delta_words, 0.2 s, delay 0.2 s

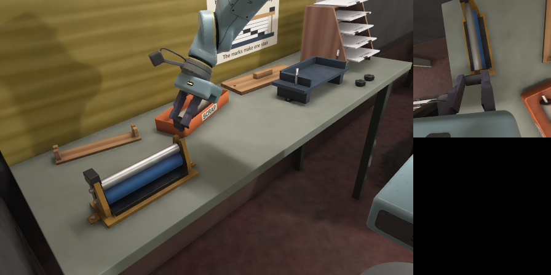R -85 278 563, -48 77 -43, -66 0 75, 30. Camera 410, -4 52 86, 100 7 0

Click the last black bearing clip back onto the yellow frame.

R left 8 down 4 near 7 tipaway 0 close 29
